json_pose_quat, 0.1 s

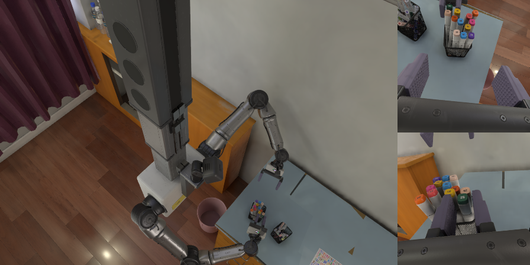R 450 209 914, -33 94 7, 94 33 1, 27. L 370 361 1000, 18 -75 -64, -97 -23 0, 94. Base. Camera 507 -385 2597, -34 39 -85, 74 67 1
{"right": {"position": [0.450, 0.209, 0.914], "rotation": [0.594, -0.391, -0.559, -0.426], "gripper": 0.027}, "left": {"position": [0.370, 0.361, 1.000], "rotation": [0.261, 0.711, -0.562, 0.334], "gripper": 0.094}, "base": [0.000, 0.000, 0.000]}

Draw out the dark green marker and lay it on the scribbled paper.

{"right": {"gripper": 0.010}}
